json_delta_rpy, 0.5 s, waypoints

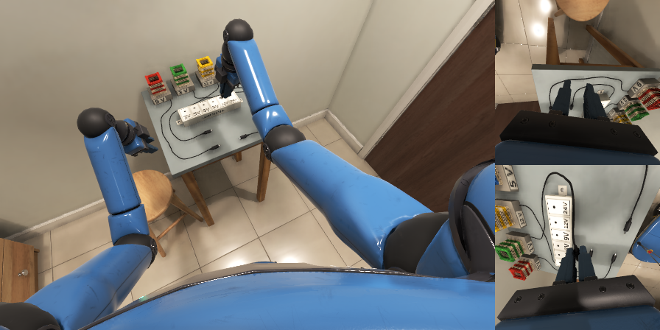R 722 -59 948, 18 20 -96, -85 -47 -25, 11. L 589 218 887, 34 -22 -91, 92 27 28, 26. Camera 97 -13 1501, 50 -10 -86, -19 -98 0

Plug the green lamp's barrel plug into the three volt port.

{"right": {"position": {"x": 16.9, "y": 57.4, "z": 63.5}, "rotation": {"roll": -20.8, "pitch": -19.1, "yaw": 21.1}, "grip": 0.00}, "left": {"position": {"x": -0.1, "y": 0.0, "z": -0.1}}}
